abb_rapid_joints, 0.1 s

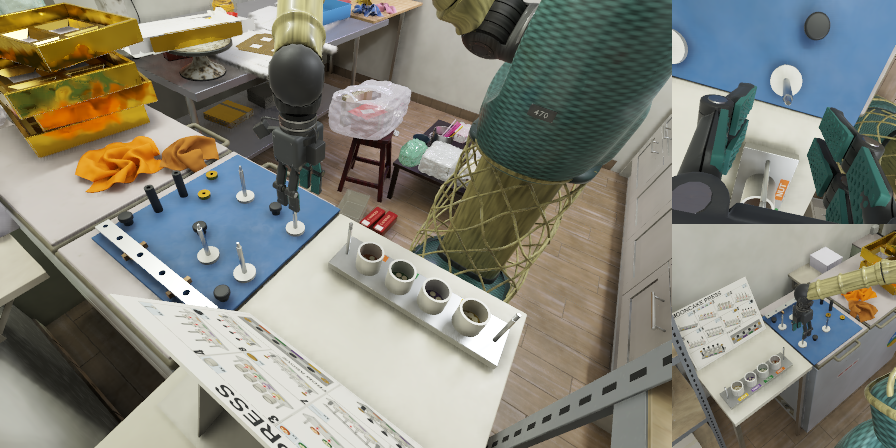R joints 130 40 35 104 -63 -61 -53, 738 -282 134, -1 0 -100, -100 -9 1, 58. Torso joints 698. Camera 1092 81 567, -56 -42 -72, -65 76 7
MoveAbsJ [130.4,40.5,35.5,104.1,-63.4,-61.4,-53.4], vmax, fine, tool0;
g_MoveTo 58.0;
Set_torso [698.0];

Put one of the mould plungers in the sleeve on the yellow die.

MoveAbsJ [128.4,40.0,34.6,104.2,-64.8,-58.7,-52.7], vmax, fine, tool0;
g_MoveTo 27.7;
